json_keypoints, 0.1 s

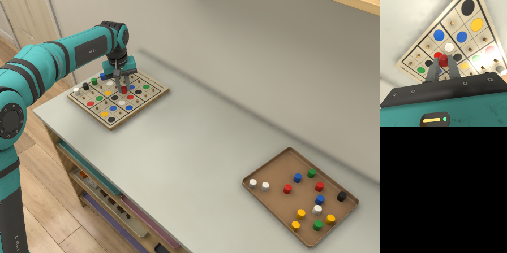R 573 569 79, 1 0 -100, -99 12 -1, 20. Camera 364 -394 886, 31 61 -73, 89 -45 0
{"arm": {"points": [571.9, 569.7, 199.0, 592.5, 566.8, 79.2, 552.6, 571.6, 78.9]}}

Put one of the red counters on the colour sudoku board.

{"arm": {"points": [536.9, 631.9, 197.9, 551.6, 630.0, 77.9, 521.5, 633.4, 78.0]}}
